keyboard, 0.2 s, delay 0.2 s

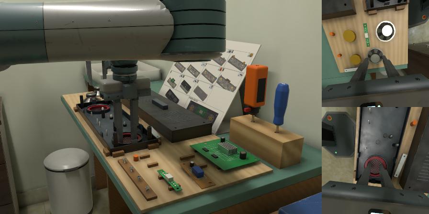R -97 340 780, -1 100 0, 89 1 45, 30. L -278 301 1293, 0 100 0, -90 0 -44, 52. Base. Camera 1167, 0 31 95, 100 1 0

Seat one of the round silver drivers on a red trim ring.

L> f4
